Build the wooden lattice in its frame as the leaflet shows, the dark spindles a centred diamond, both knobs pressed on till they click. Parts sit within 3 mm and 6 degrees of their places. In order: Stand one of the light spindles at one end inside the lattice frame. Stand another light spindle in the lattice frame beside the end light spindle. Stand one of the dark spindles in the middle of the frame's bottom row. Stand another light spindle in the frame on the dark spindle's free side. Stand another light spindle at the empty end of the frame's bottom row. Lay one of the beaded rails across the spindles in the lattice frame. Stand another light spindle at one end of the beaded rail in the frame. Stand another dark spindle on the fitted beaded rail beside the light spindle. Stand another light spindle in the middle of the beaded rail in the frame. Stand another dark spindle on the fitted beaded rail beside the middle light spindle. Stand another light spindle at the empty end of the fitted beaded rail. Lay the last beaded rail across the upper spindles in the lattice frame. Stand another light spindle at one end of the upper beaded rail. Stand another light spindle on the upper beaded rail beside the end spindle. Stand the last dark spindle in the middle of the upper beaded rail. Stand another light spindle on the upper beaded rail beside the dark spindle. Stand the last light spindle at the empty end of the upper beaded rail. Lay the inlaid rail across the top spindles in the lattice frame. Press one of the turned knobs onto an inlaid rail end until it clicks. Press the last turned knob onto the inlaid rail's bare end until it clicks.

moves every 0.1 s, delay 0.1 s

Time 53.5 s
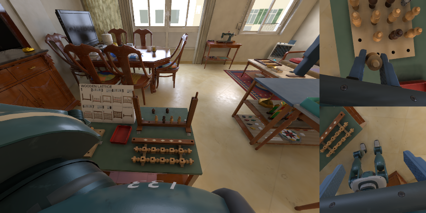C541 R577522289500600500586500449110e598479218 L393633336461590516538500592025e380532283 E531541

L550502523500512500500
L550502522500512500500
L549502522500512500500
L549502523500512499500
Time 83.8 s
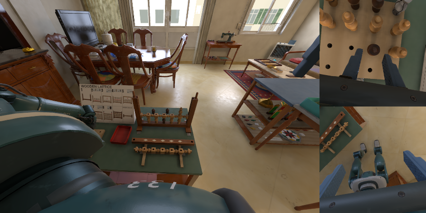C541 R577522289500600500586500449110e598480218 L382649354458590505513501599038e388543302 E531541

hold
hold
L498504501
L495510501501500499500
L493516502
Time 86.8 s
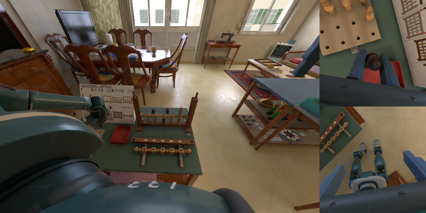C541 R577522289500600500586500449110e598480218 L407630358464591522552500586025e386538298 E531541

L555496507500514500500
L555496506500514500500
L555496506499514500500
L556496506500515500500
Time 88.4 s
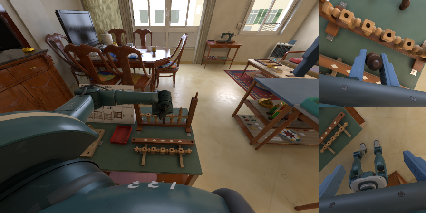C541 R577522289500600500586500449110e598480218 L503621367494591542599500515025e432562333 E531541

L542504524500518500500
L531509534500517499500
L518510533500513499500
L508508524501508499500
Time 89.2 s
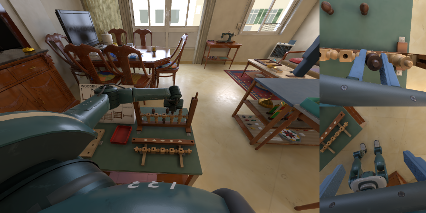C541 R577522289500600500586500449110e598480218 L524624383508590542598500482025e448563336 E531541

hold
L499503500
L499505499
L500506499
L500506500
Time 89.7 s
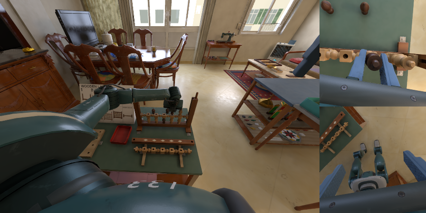C541 R577522289500600500586500449110e598480218 L524625383508590542598500482025e448564336 E531541

L500506500
L499506500
L500506500
L500506500
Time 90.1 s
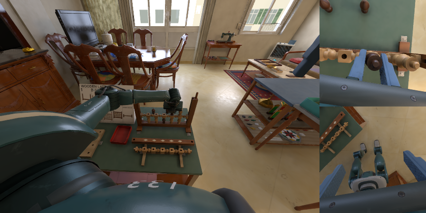C541 R577522289500600500586500449110e598480218 L523628383508590542598500482025e448565335 E531541

hold
hold
hold
L500502500499500501513
hold
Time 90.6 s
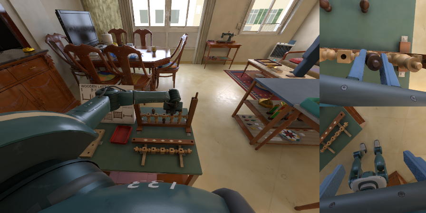C541 R577522289500600500586500449110e598480218 L524629383508590542598499482025e449565335 E531541

hold
hold
hold
hold
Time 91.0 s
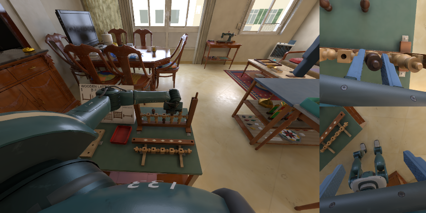C541 R577522289500600500586500449110e598480218 L523629383507591541598500482034e449565335 E531541

L500497498
L498493490500498500500
L494488480501495500500
L488482468501492500500
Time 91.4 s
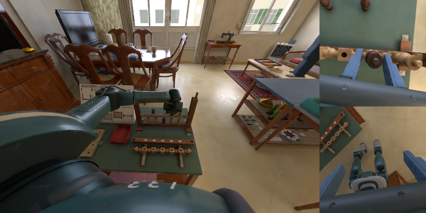C541 R577522289499600500586500449110e598480218 L523629382507591541598500482038e448565335 E531541

L479480464500490500500
L464484472500488500500
L450490483500486500500
L443495491499486500500
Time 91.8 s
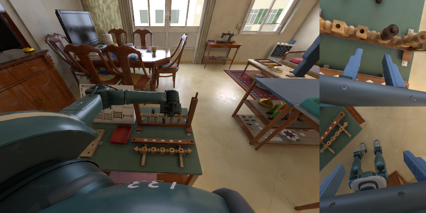C541 R577522289499600500586500449110e598480218 L514621368501590543600500497038e438563334 E531541

L441498496499487501500
L441499497500487501500
L442499497500487500500
L442500498499487500500
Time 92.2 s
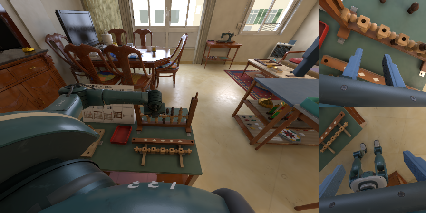C541 R577522289499600500586500449110e598480218 L490619366493590542599500517038e420559329 E531541

L442501499499486500500
L442502499500485501500
L442503499500485501500
L442504499500485500500
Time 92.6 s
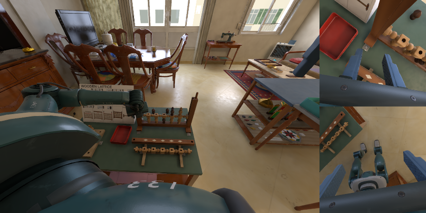C541 R577522289499600500586500449110e598480218 L465620365485591539593500536038e403553319 E531541

L442505500500484500500
L443507501500483500500
L443509501500483500500
L443509501500483500500
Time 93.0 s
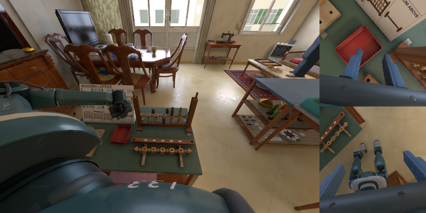C541 R577522289499600500586500449110e598480218 L440622365476591535582500557038e393546308 E531541

L443510502500482501500
L444511502500482501500
L444511502500482500500
L444510502500481500500
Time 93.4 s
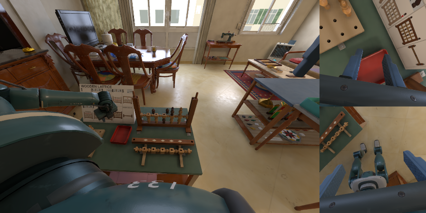C541 R577522289499600500586500449110e598480218 L415627366467591527564500577038e388541302 E531541

L445512502500481500500
L450517502500481500500
L458523501500481500500
L470531501501482501500
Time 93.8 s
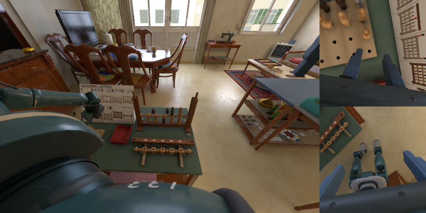C541 R577522289499600500586500449110e598480218 L392633367461591516540500592038e387540300 E531541

L481535500501483501500
L491530500500487500500
L498521500500491500500
L500511499
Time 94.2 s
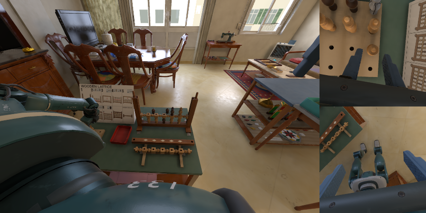C541 R577522289500600500586500449110e598480218 L383646367458591507517500599038e391547306 E531541

hold
hold
hold
hold
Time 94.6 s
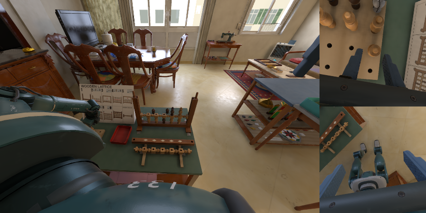C541 R577522289500600500586500449110e598480218 L383649366458591505513500599038e393549308 E531541

hold
L500499501
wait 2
L499505501
L497511501
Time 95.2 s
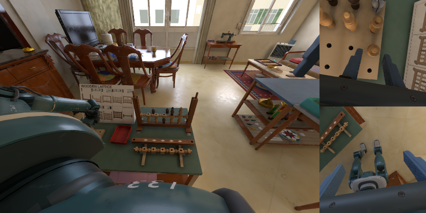C541 R577522289500600500586500449110e598480218 L383648367458591505513500599038e393549308 E531541

L494517501
L492520502e508508507
L493518501
L495512502
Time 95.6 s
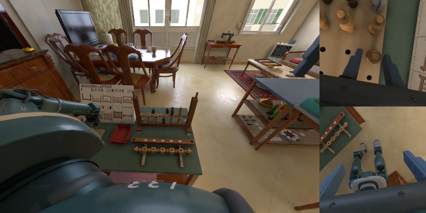C541 R577522289500600500586500449110e598480218 L380656367458591505513500599038e395552310 E531541

L496506500
L498502500
hold
L501500500500500500477
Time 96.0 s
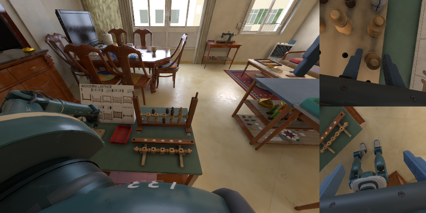C541 R577522289500600500586500449110e598480218 L379658368458591506513500599038e397554312 E531541

hold
hold
hold
L500499500
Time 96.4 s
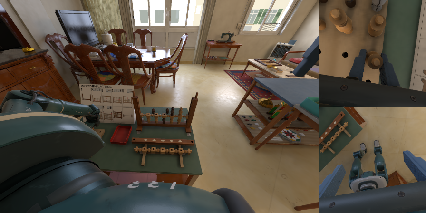C541 R577522289500600500586500449110e598480218 L379658368458591505513500599025e397554312 E531541

L500491500
L500481500
L502466500500504500500
L506455500500509500500
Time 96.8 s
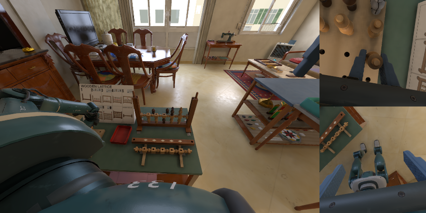C541 R577522289500600500586500449110e598480218 L379653368458591506514500599025e395552310 E531541

L516453499500513500500
L529459499499516500500
L541471499499517500500
L550483498500516500500
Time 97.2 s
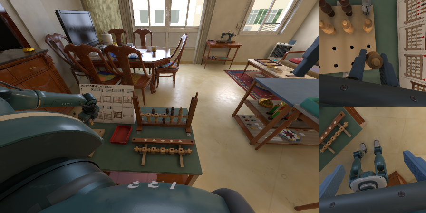C541 R577522289500600500586500449110e598480218 L388634368460590514534500594025e388542302 E531541

L554492498500515500500
L555495498499514500500
L555497498499514499500
L555497497500514499500
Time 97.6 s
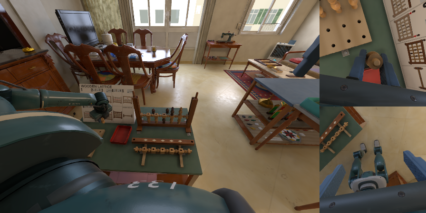C541 R577522289500600500586500449110e598480218 L411630367464591522554500584025e389542302 E531541

L555496497500514500500
L555496498500514500500
L555496499500514500500
L555496499500514500500
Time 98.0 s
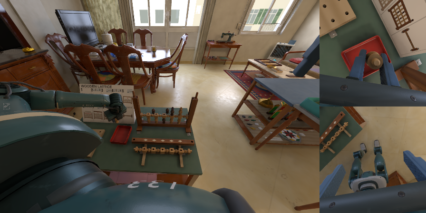C541 R577522289500600500586500449110e598480218 L434628365470591530570500571025e393547309 E531541

L555495500500514500500e522512522
L556494501500514500500
L556494502500515500500
L555494502500515499500
